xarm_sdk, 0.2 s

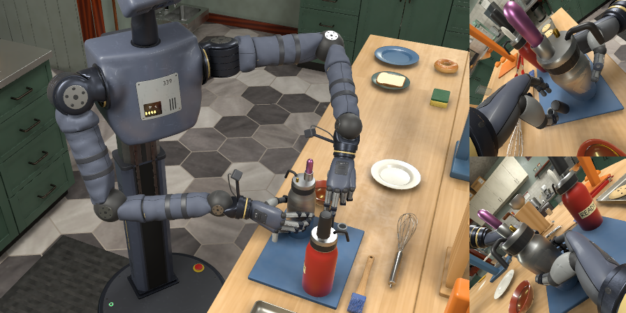R 476 252 103, -1 98 -18, 100 1 1, 72, tips 15 6 125, 20 96 127, 4 91 125, -13 90 122, -28 92 108. L 513 335 106, 0 0 -100, -73 69 0, 50, tips 15 -14 125, 24 -79 125, 7 -79 126, -10 -41 66, -21 -39 60. Base. Camera 1365 -476 1106, -70 41 -59, 50 87 1
right.set_servo_cartesian([476.4, 251.6, 102.7, 176.7, -79.7, 93.7])
right.set_gripper_position(640)
right.move_thumb(14.6, 6.1, 124.9)
right.move_index(20.1, 95.6, 127.1)
right.move_middle(3.7, 91.1, 125.2)
right.move_ring(-12.7, 90.4, 121.9)
right.move_little(-27.6, 92.4, 108.1)
left.set_servo_cartesian([513.4, 335.2, 106.0, -179.9, -0.3, -133.3])
left.set_gripper_position(442)
left.move_thumb(14.7, -14.5, 124.5)
left.move_index(23.8, -79.3, 125.2)
left.move_middle(6.7, -79.5, 125.5)
left.move_ring(-9.9, -40.6, 65.6)
left.move_little(-21.0, -39.3, 59.6)
base.move(0.0, 0.0, 0.0)

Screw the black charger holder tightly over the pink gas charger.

right.set_servo_cartesian([476.5, 251.0, 103.0, 176.9, -79.7, 93.5])
right.set_gripper_position(507)
right.move_thumb(16.6, 42.3, 119.0)
right.move_index(19.8, 86.1, 128.1)
right.move_middle(4.4, 76.8, 123.3)
right.move_ring(-12.2, 84.7, 121.9)
right.move_little(-27.6, 92.5, 108.3)
left.set_servo_cartesian([513.0, 334.8, 97.2, -179.9, -0.2, -133.5])
left.set_gripper_position(444)
left.move_thumb(14.8, -14.8, 124.5)
left.move_index(23.8, -79.5, 125.2)
left.move_ring(-9.9, -40.6, 65.3)
left.move_little(-20.7, -39.3, 59.7)
base.move(-0.1, 0.0, 0.0)
